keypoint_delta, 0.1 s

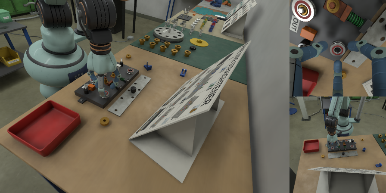R -106 368 417, 0 100 0, 89 0 -45, 42, tips 0 -29 146, 25 15 146, -25 15 147. Base. Camera 423, 8 68 73, 99 -12 0

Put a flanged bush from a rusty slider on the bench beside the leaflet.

R497484526495500502503500498t500500500i499500500m500500500 B500500500
